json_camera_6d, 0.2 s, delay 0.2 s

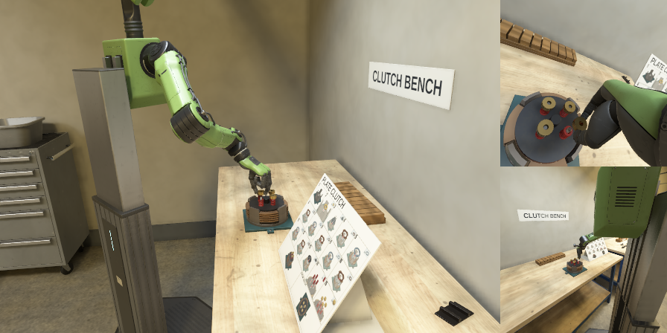R 40 91 1332, 5 94 32, 92 8 -39, 10, tips 16 29 124, 15 65 126, 6 43 66, -10 42 59. Base. Camera 646, -5 -95 -32
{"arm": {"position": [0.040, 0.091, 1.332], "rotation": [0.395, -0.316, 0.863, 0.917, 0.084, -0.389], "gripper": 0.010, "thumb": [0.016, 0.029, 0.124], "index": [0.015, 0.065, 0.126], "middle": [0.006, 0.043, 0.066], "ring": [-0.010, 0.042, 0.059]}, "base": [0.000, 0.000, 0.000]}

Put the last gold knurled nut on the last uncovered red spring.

{"arm": {"position": [0.040, 0.090, 1.333], "rotation": [0.395, -0.315, 0.863, 0.917, 0.083, -0.389], "gripper": 0.000, "thumb": [0.016, 0.034, 0.123], "index": [0.015, 0.060, 0.124], "middle": [0.006, 0.044, 0.066], "ring": [-0.010, 0.042, 0.059]}, "base": [0.000, 0.000, 0.018]}
